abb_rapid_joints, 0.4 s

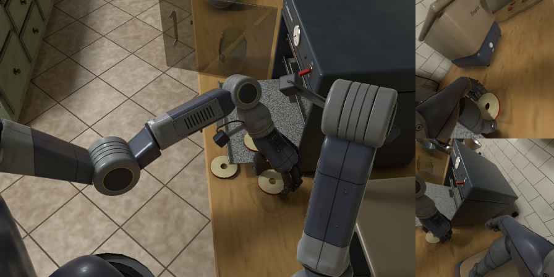R joints 35 66 -27 99 37 -116 15, 526 -274 281, 0 0 -100, 100 0 0, 96, tips 15 -12 123, 21 106 124, 4 106 125, -13 107 122, -28 104 102. L joints -32 57 15 43 22 -84 -67, 546 -146 43, 0 -1 -100, 0 100 -1, 63, tips 15 -7 124, 21 -85 126, 4 -86 125, -12 -80 122, -28 -82 109. Torso joints 656. Camera 83 -352 807, 47 41 -78, 65 -76 -1
T_ROB_R: MoveAbsJ [34.6,66.1,-26.6,98.6,37.0,-115.6,15.4], vmax, fine, tool0;
T_ROB_R: g_MoveTo 96.0;
T_ROB_R: Set_thumb [14.9,-12.0,123.1];
T_ROB_R: Set_index [21.1,105.6,124.2];
T_ROB_R: Set_middle [3.9,106.3,125.3];
T_ROB_R: Set_ring [-12.6,106.7,121.6];
T_ROB_R: Set_little [-28.1,104.4,102.2];
T_ROB_L: MoveAbsJ [-32.0,57.4,14.6,42.8,22.4,-83.8,-67.2], vmax, fine, tool0;
T_ROB_L: g_MoveTo 63.3;
T_ROB_L: Set_thumb [15.3,-7.0,124.5];
T_ROB_L: Set_index [21.3,-84.9,125.5];
T_ROB_L: Set_middle [3.9,-85.6,125.4];
T_ROB_L: Set_ring [-12.4,-79.5,121.8];
T_ROB_L: Set_little [-27.7,-81.7,109.3];
Set_torso [656.3];

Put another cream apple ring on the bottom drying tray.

T_ROB_R: MoveAbsJ [34.5,66.2,-26.6,98.6,37.0,-115.7,15.5], vmax, fine, tool0;
T_ROB_L: MoveAbsJ [-33.3,54.7,17.2,54.5,19.6,-90.2,-61.5], vmax, fine, tool0;
T_ROB_L: g_MoveTo 48.7;
T_ROB_L: Set_thumb [15.6,-11.3,124.6];
T_ROB_L: Set_index [20.4,-82.7,125.5];
T_ROB_L: Set_middle [4.0,-84.6,125.2];
T_ROB_L: Set_ring [-12.4,-79.3,121.8];
T_ROB_L: Set_little [-27.7,-81.8,109.3];
Set_torso [655.5];
